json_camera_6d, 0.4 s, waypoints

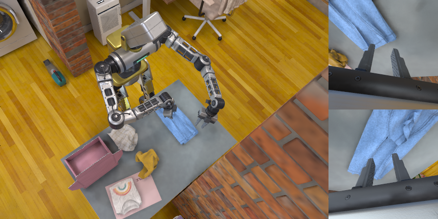R 45 30 1588, 19 42 89, 15 -90 40, 36. L 221 97 1592, -41 63 66, 90 39 19, 34. Base. Camera 1546, 8 -42 -90
{"right": {"position": [0.045, 0.030, 1.588], "rotation": [-0.971, -0.059, 0.233, 0.151, -0.905, 0.399], "gripper": 0.036}, "left": {"position": [0.221, 0.097, 1.592], "rotation": [0.135, -0.676, 0.725, 0.902, 0.386, 0.192], "gripper": 0.034}, "base": [0.000, 0.000, 0.000]}

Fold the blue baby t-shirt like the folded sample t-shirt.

{"right": {"position": [0.047, 0.102, 1.561], "rotation": [-0.953, 0.268, 0.141, -0.204, -0.911, 0.358], "gripper": 0.036}, "left": {"position": [0.219, 0.101, 1.599], "rotation": [0.426, -0.555, 0.715, 0.810, 0.586, -0.028], "gripper": 0.034}, "base": [0.000, 0.000, 0.000]}
